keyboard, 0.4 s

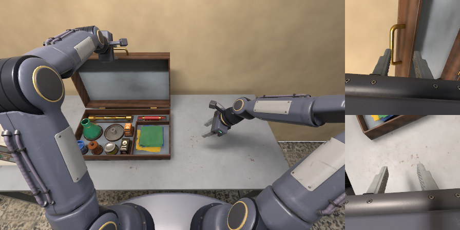R 156 615 398, -47 87 16, 31 0 95, 53. L -267 382 670, -1 64 77, 0 77 -64, 41. Base. Head 0 52. Camera 799, 0 79 62, 100 0 0

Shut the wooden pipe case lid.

L> a2 r9 w28 i5
